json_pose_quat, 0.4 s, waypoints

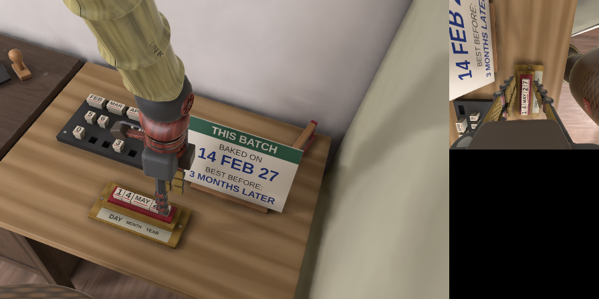R 385 -190 88, -1 0 -100, -96 30 1, 40. Camera -30 -222 785, 60 -10 -79, -5 -100 8
{"arm": {"position": [0.385, -0.190, 0.088], "rotation": [0.003, 0.593, -0.805, -0.005], "gripper": 0.040}}

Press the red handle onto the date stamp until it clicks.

{"arm": {"position": [0.430, -0.268, 0.192], "rotation": [0.003, 0.733, -0.680, -0.007]}}
